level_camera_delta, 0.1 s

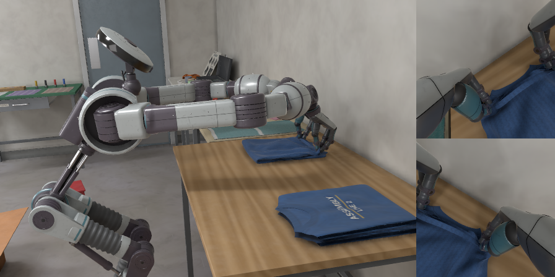R 469 567 1708, -15 99 -1, 98 15 12, 0, tips 23 49 154, 31 61 154, 11 62 156. L 438 570 1913, -16 99 -3, -98 -16 -14, 0, tips 22 -44 153, 31 -62 155, 7 -59 153. Base. Camera 608, -1 28 96, 100 5 0

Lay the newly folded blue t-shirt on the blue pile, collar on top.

R489502499500500499500t503537482i497479489m496487493 L490502499501500499501t504463484i497525488m499509495 B500500500
